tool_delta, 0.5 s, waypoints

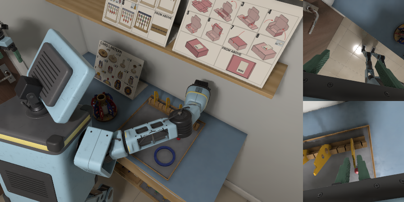R 262 999 771, 1 100 1, 81 0 -58, 18. L -747 694 889, -1 100 0, 97 1 -26, 110. Base. Camera 1157, 0 76 65, 100 0 0

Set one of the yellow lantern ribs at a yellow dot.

R500500507500500500482 L500500500 B500500500
